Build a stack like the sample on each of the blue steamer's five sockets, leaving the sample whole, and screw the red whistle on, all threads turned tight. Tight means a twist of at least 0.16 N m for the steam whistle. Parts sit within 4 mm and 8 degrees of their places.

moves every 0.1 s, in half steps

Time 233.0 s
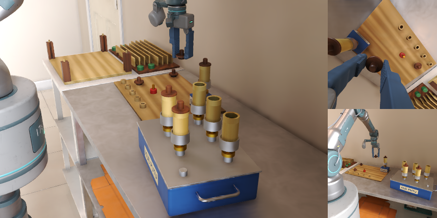C525 R512599567500600501422500563040e435491532

R514474371498500499500
R512474370
R511474372
R513474373
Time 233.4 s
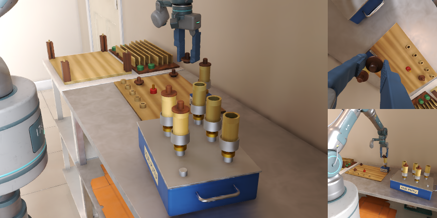C525 R515594540501600501422500563040e434484518

R513476373
R513476373
R513474373
R513474373
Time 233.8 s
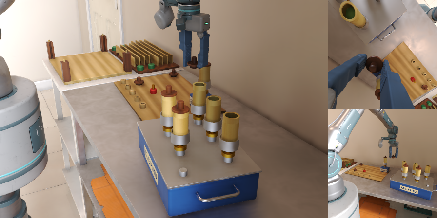C525 R519589512500600501422500563040e433481506

R512476375496500498500
R511480387
R507488407
R505502437
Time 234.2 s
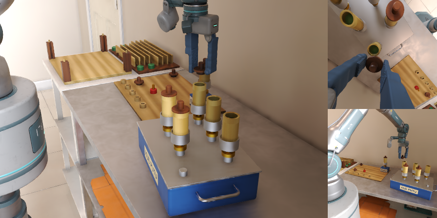C525 R521586489501600500422501563040e433481495

R503510467
R500508489
hold
hold
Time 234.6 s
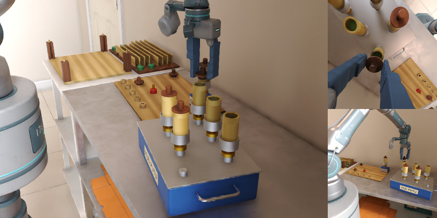C525 R522588487501600499422501563040e434482494

R497498501
hold
hold
R497498503
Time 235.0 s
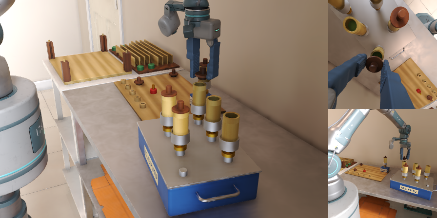C525 R522588486501600499422501563040e434482494

hold
hold
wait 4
R492500494
R488504488
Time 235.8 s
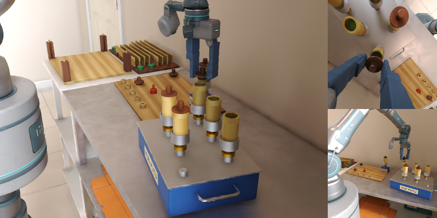C525 R521588486501600499422501563040e434482493

R488508488
R491512492
R493516495
R496516498
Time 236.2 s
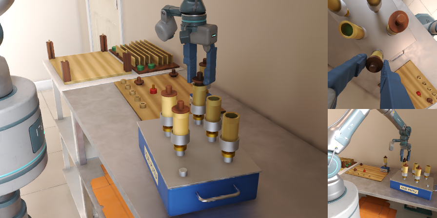C525 R519591484501600499422501563040e434482492

R499512502
R498508504
hold
R497500501501500498500
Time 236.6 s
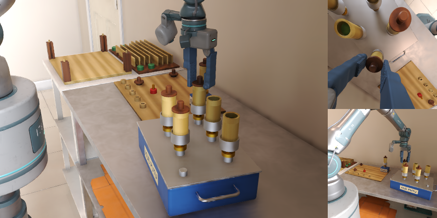C525 R519593484501600499422501563040e435483492

hold
hold
R497500501500500500512
hold
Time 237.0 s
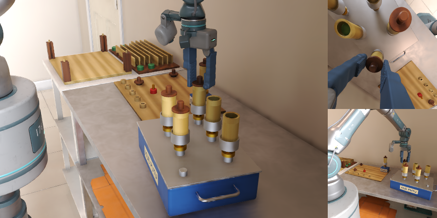C525 R519593484501600499422501563040e435483492

hold
hold
R497496501
hold
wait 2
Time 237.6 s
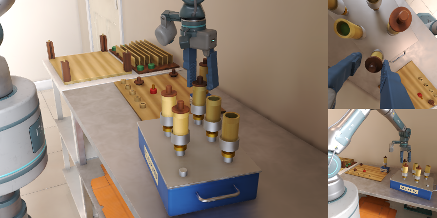C525 R519594484501600500422501563052e435483492

R497494503
R494488504
R494476504
R496460505
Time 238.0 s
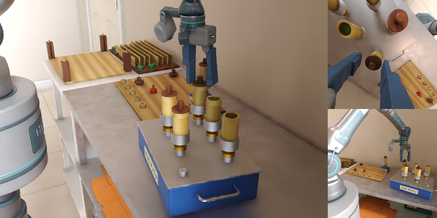C525 R519590485502600500422501563052e433482493

R496436515
R494422534
R492440570500492500500
R488474604501484503500
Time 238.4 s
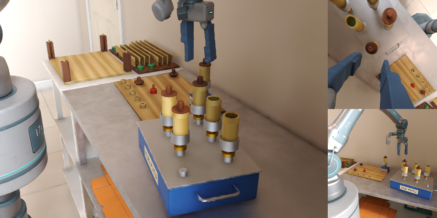C525 R518578495502600500420502560052e428477496

R487506623501480503500
R487524627500478500500
R485534626500478500500
R485538626502478501500
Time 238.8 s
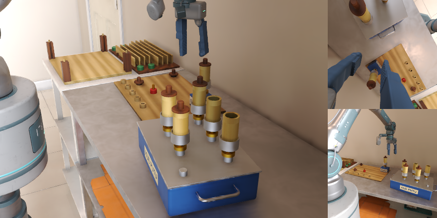C525 R515583523501600499411501546052e428478508

R486542624502478501500
R486540624503476499500
R486540624503476499500
R486538624502478501500
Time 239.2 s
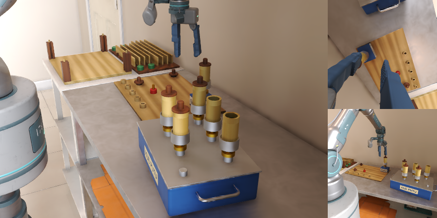C525 R512593550501600499405501530052e431483520

R488540625502478501500
R488540623503478499500
R487538623503478499500
R487538623503476499500
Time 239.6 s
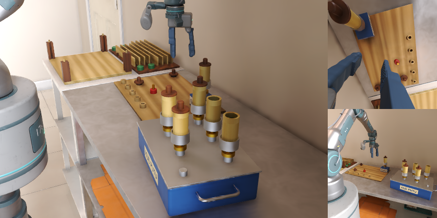C525 R510602578500600499401500514052e435491535

R487538623503476499500
R487540623502478501500
R487538623502478501500
R488540623503478499500
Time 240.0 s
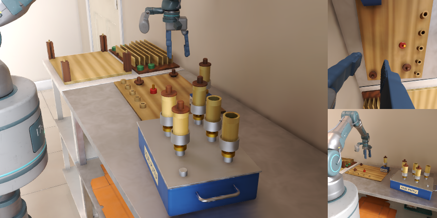C525 R507611605500600499400500496052e437505550

R487540621503478499500
R487544616503478499500
R489556596503482499500
R493564567503490499500
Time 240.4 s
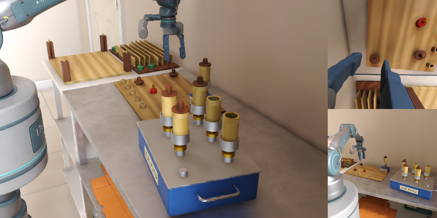C525 R504622628499600499402499482052e438527565

R498554534
R500536511
R500516500
hold
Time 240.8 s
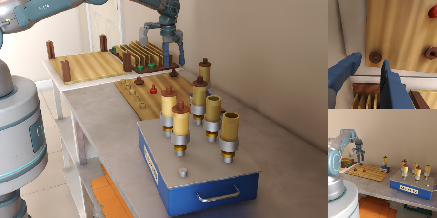C525 R504630632500600500402500482052e439537568

hold
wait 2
R498496495
R497496492
R499494493
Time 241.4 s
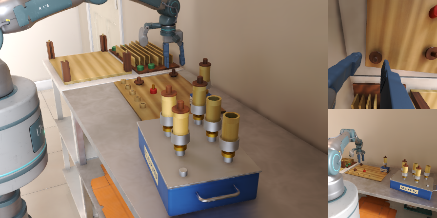C525 R505630631500600500402500482052e439536568

hold
hold
hold
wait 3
R495510496
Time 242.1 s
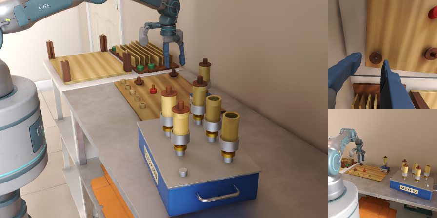C525 R505629631500600500402500482052e439536567

R493526495
R494542498
R498546499
R499534497
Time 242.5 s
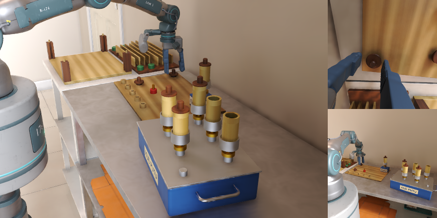C525 R504638631500600500402500482052e439541568

R502516496
R501504498
R499500497
hold
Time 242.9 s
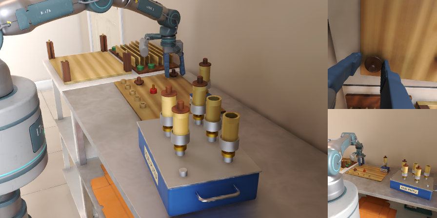C525 R505641631500600500402500482052e440543568

hold
R497496497500500500460
R497496497500500500460
R497496497500500500460
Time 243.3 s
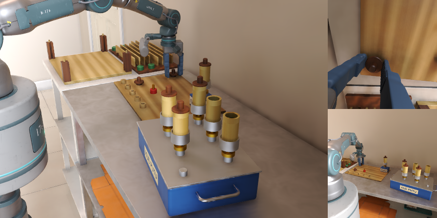C525 R505641631500600500402500482040e440543568

R497496497500500500490
R497496497500500500490
R496496498500500500490
hold
hold
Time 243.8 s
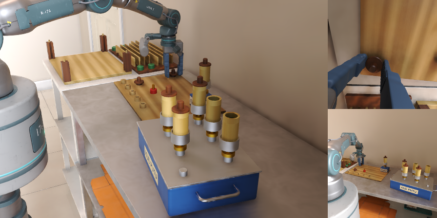C525 R505641631500600500402500482040e440543569

R499496497
hold
hold
hold
R497478497
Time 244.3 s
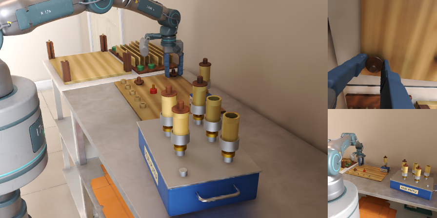C525 R505641631500600500402500482040e440544569

R498456495
R498422488
R498398475
R503386451
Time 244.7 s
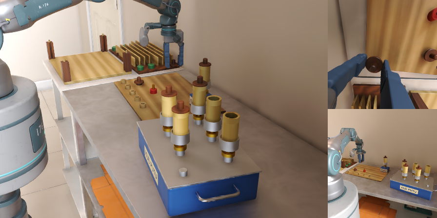C525 R505626629500600500402500482040e439531566

R506394426498502499500
R511412404498506499500
R512428390500508500500
R515444380499510502500
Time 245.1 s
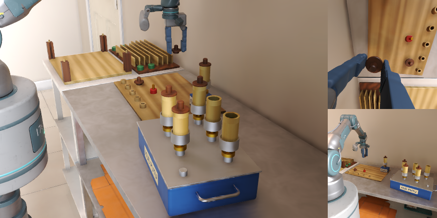C525 R508607610501600501401501485040e437508554

R515454374499510502500
R516464372498510499500
R516468372498510499500
R516472372498510499500
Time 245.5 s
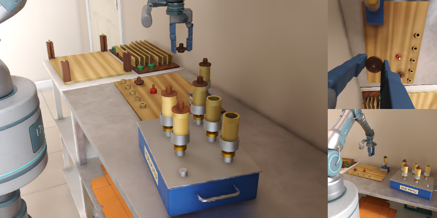C525 R512599583501600501400501492040e435494538

R517472370498512499500
R517472370498512499500
R517472370498510499500
R517472370498510499500
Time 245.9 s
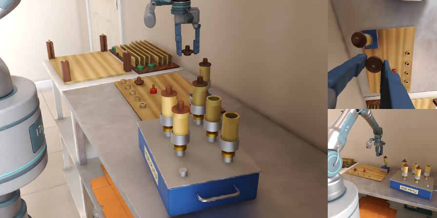C525 R516593555502600501400502501040e434486524

R516472372498510499500
R516472372498510499500
R516472372498512499500
R517470370500512500500
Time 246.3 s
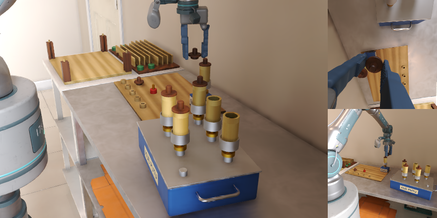C525 R520588527502600501400502509040e433482511

R516472372498510499500
R518472373498510499500
R516472372498510499500
R516472372498510499500
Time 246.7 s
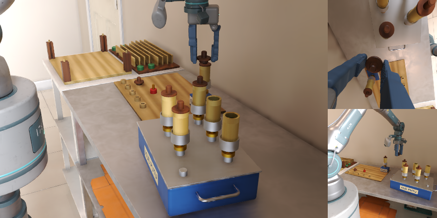C525 R524582499502600501401502516040e433481499

R515472374498512499500
R517472374498512499500
R517472374498510499500
R515474374498510499500
